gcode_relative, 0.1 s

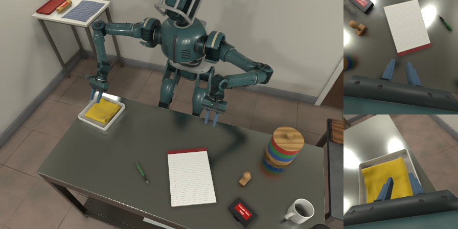R 522 -371 77, 66 -10 -74, -15 -99 -1, 42. L 505 351 200, 40 1 -92, 0 -100 -1, 30. Base. Camera 1219 524 1162, -55 -30 -78, -42 91 -5

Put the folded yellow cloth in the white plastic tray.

T1 G91 G1 X1.9 Y0.5 Z22.4
